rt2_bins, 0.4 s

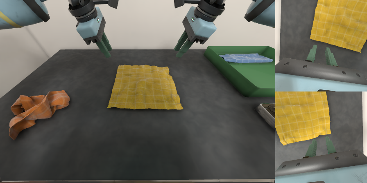R 618 -166 142, 23 21 -95, 97 0 24, 30. L 620 121 141, 24 -21 -95, -97 -1 -25, 30. Base. Head 0 49. Camera 249 0 312, 66 0 -75, 0 -100 0

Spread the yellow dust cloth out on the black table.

0 165 132 96 110 147 124 186 170 119 97 146 147 131 186 128 128 128 128 128
